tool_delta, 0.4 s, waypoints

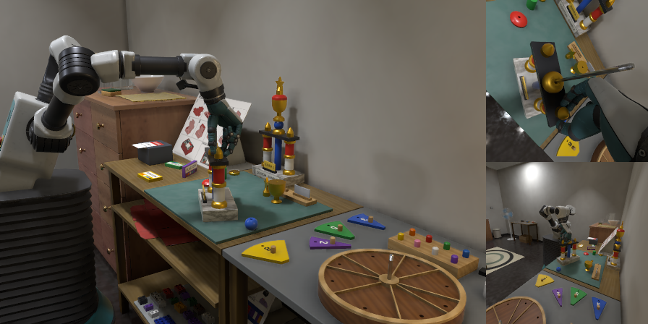R -65 284 1149, -11 93 -36, 62 34 70, 25, tips 15 27 125, 23 67 126, 6 67 125, -10 40 65, -22 39 59. Base. Camera 1210, 0 27 96, 100 0 0

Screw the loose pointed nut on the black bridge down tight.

R499501501500500500493t500504499i500498500m500494500r500500500l500500500 B500500500
